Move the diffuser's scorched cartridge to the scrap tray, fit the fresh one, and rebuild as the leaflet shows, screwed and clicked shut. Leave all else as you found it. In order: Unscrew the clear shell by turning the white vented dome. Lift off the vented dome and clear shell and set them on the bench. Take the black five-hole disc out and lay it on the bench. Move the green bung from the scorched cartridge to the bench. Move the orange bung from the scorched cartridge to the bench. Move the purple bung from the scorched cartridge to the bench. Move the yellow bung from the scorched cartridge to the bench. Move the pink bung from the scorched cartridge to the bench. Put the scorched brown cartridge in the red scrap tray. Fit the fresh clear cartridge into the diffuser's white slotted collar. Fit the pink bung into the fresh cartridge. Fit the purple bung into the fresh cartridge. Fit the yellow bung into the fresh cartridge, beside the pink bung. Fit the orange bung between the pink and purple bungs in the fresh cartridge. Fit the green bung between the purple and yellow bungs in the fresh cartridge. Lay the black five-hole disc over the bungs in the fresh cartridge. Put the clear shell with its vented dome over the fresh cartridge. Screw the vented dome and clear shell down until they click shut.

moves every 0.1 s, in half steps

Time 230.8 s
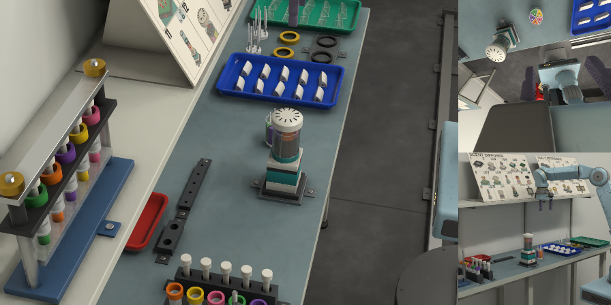C539 R530675560500600500526500597072e609627573

hold
E491494
E471481
E452468
E448466
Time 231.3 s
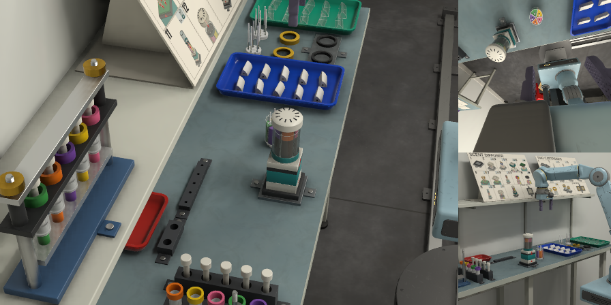C539 R530675560500600500526500597072e609627573

E462475
hold
hold
hold
hold
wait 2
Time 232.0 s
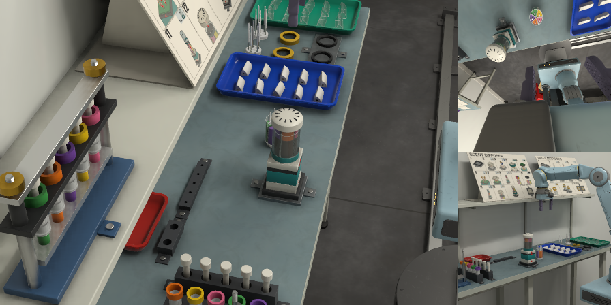C539 R530675560500600500526500597072e609627573

R512506479
R522514452
R516524423
R501534408
R490538400
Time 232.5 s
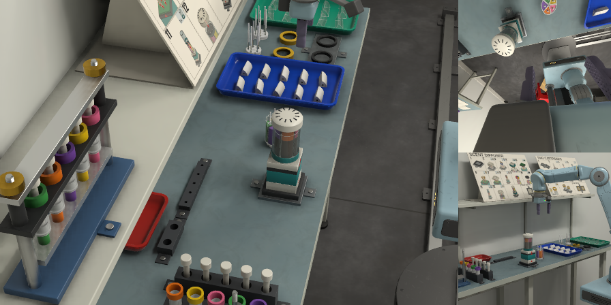C539 R532680546500600500526500597072e610627569

R488536401
R488536401
R489536407
R492526428
R494516452
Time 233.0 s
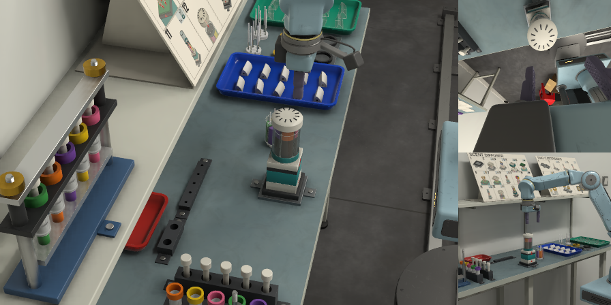C539 R529689521500600500526499597072e600632560

R498508478
hold
hold
hold
R488524503
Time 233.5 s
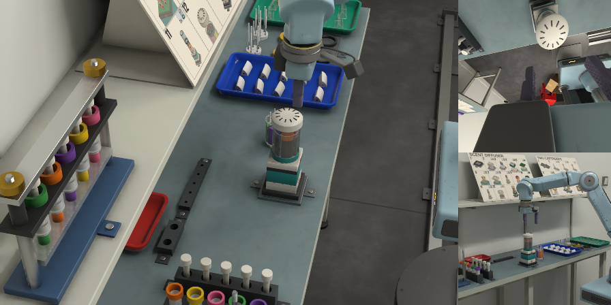C539 R529690518500600500526500597072e599633559

R478546506
R474556506
R480546506
R488530503
hold
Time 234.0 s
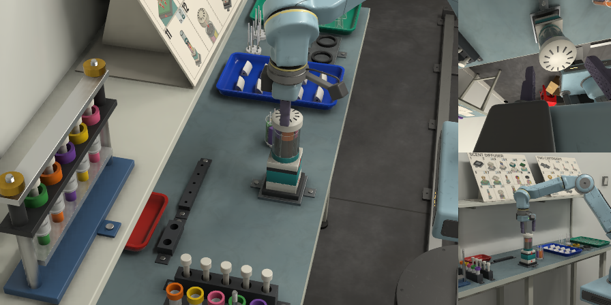C539 R524702520500600500526500597072e593636559

hold
hold
hold
R492508503500526500500
R485520507500556500500
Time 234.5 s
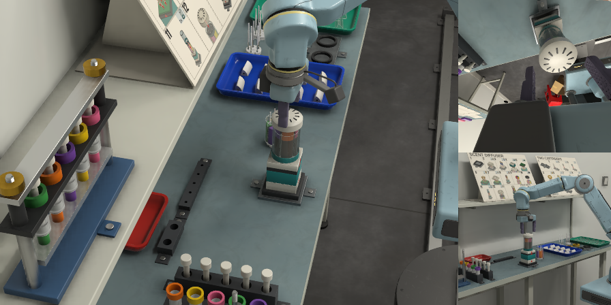C539 R523703520500600500539500592072e593636559

R479528514500580500500
R477532520500594500496
R480534526500602500500
R486534527500602500500
R492530529500602500500
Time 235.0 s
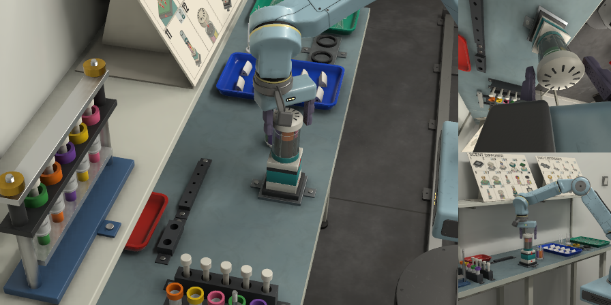C539 R518712526500600500596500528068e590638555

R496526530500600500500
R502522530500602500500e506496498
R508516527500600502495
R514514527500600500500
R518514523500600500500
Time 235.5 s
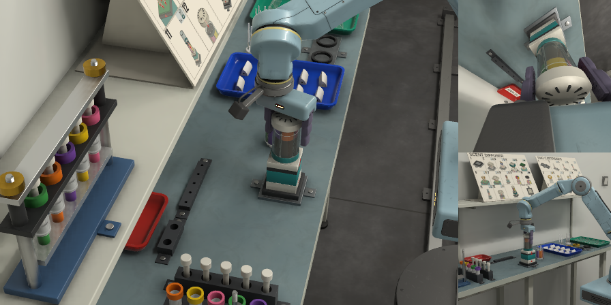C539 R520717533500600500584500445063e593637553

R519514515500590500500
R521514508500576500500
R512518503500544500500
R504522500500514500485
hold
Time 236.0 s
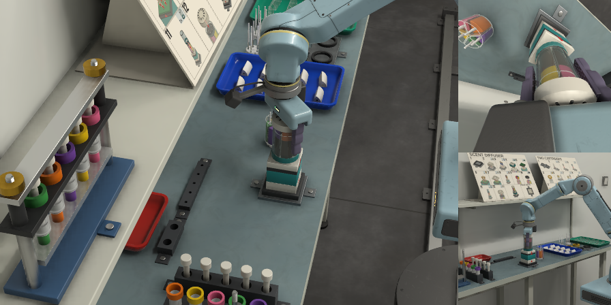C539 R523720535500600499543500410057e596636550

R500516500
hold
R500516500502498500500
R498516498502486500500
R494516494504470500490
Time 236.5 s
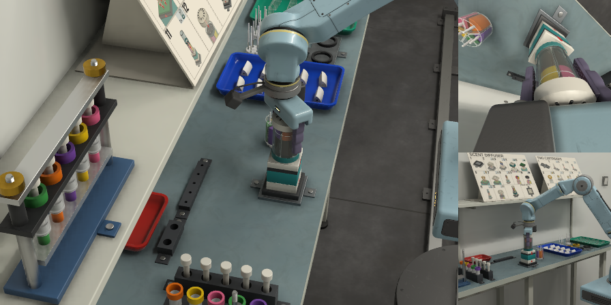C539 R523720535500600499548499412056e595636551

R487516491504440500500
R485516485502414502500
R484516479502396502500
R486516475502388502500
R492516473500386502500
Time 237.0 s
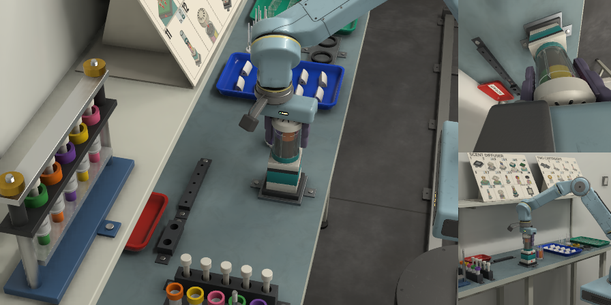C539 R520720531501600500594499467056e591638554

R498516470500386502500
R504516470500386502500
R510516469500386502500e487506519
R516516473500386502500
R520516476498388500500
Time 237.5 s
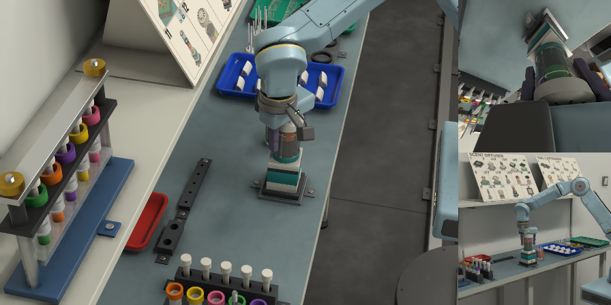C539 R521720524500600501568499573055e588640558

R525516480498386500500
R527516486498388500500
R529516492498388500500
R532516497498386498500
R530516504496388498500
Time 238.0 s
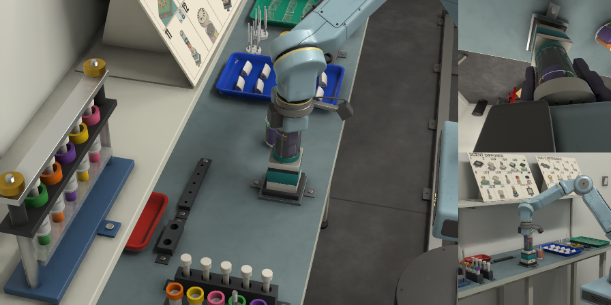C539 R528720522499600502471498596055e590638563

R529516510496388496500
R525516514498390496500
R522516518498392496500
R518514521498394496500e493504545
R514514525498392496500e490508547
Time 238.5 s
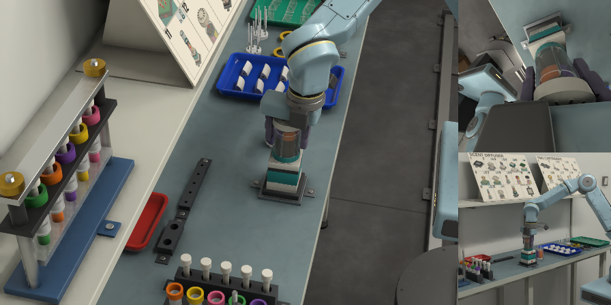C539 R533720527498600501404498528056e591636572

R508514525500394496500e487510545
R502514526500396496500
R496514526500396496500
R492514525500396496500
R490514521502406496500e473526540
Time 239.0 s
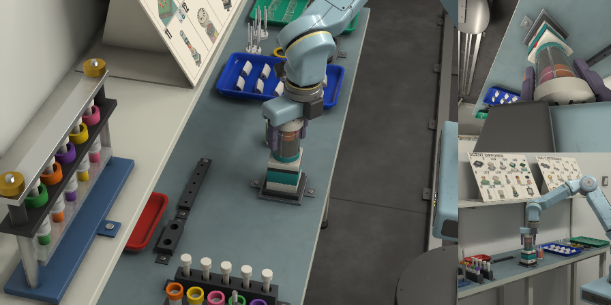C539 R532720533499600500422499438056e589639583

R489514515502426498500e473524534
R491514511502446498500
R495514508502462498500
R496514506502476498500
hold
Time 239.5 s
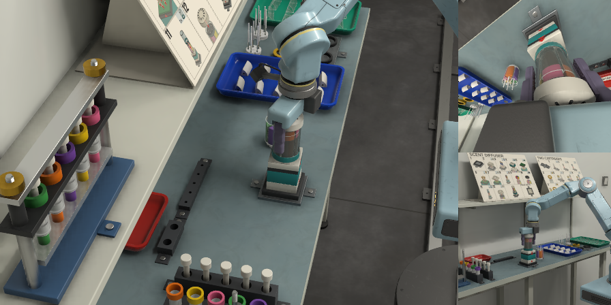C539 R530720535499600499450499413055e586642588

R500514502
hold
hold
R500514502502498498510
R500514502502498498507
hold
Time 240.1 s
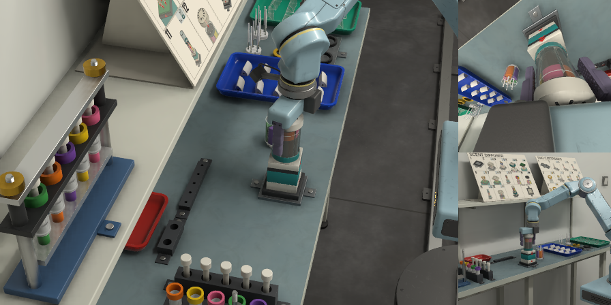C539 R530720535499600500450499413063e585642588

hold
R500510504
R502500506
R508494503500518498500e517486487
R516494495500556500500e528474468
R519494482502586500500
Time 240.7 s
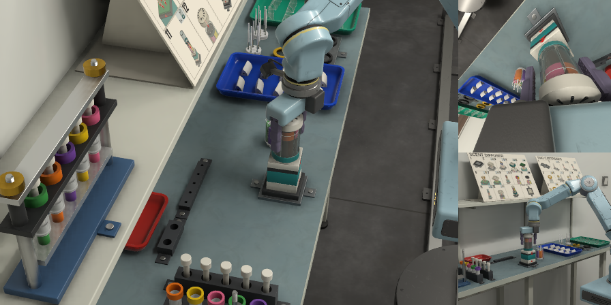C539 R532719534500600500429500430063e589639585

R514498477500598500500
R510500475500600500500
R508500473500602500500
R504500472500602498500
R496500470500604498500
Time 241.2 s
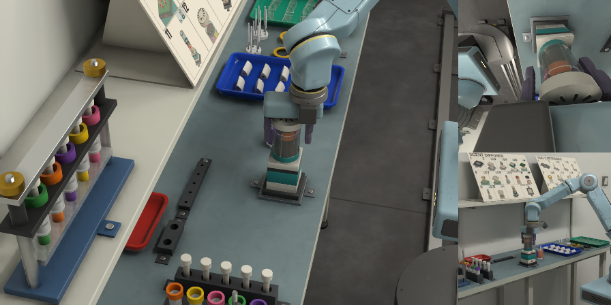C539 R534719527500600500402500518063e593635575

R490500473500604500500
R486500475500606500500
R480500477500608500500
R477502482500608500500
R473500486500608500500
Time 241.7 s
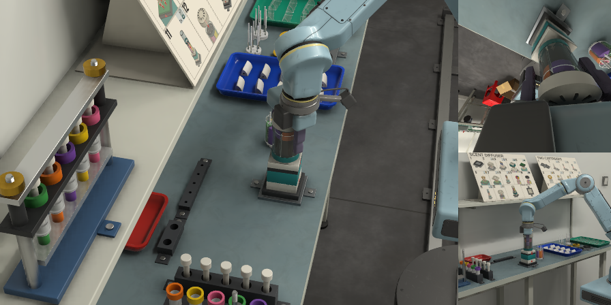C539 R530719522500600500454500589063e592636565

R471500492500608500500e486512475
R470502498500610498500
R470500506500608498500
R473500510500610500500
R475500516500610500500
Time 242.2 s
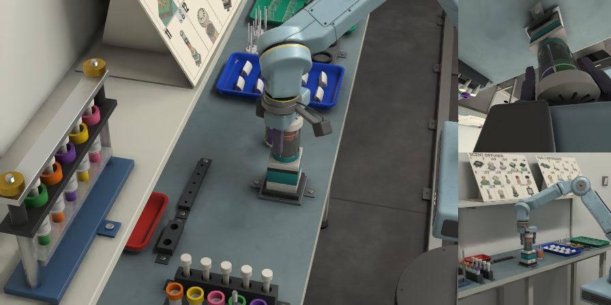C539 R522718522500600500560500580063e589639558

R478500522500608500500
R482500525500608500500
R490500529500608500500
R496500530500608500500
R502500530500608500500
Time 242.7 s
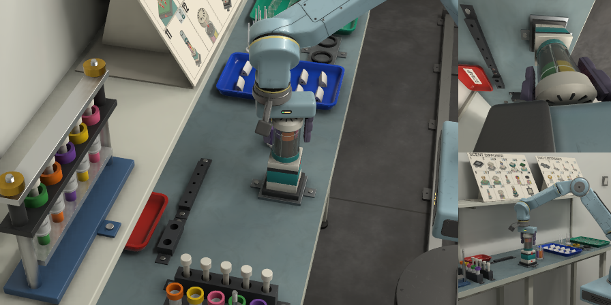C539 R518718529500600500600500491063e590639554

R508502525500600500500
R512504519500586500500e514492497
R509510509500552500500
R504516506500520500485
R502512500
